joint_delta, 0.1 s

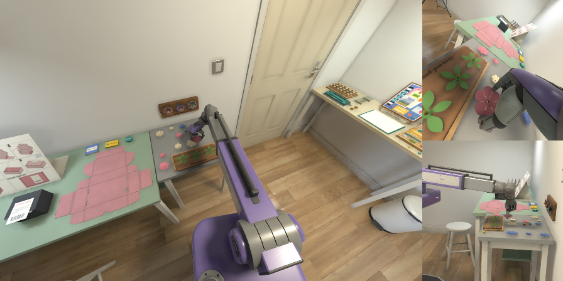R joints -5 85 172 37 -87 -96, 668 166 78, 0 0 -100, -14 99 -1, 36, tips 15 6 122, 15 79 123, 6 35 85, -9 31 76, -18 32 68. Torso joints 641. Base. Camera 32 160 816, 63 -10 -77, -15 -99 0

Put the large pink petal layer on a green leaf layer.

R455498473504519522498t500501500i500498500m500500500r500500500l501500500 B500500500
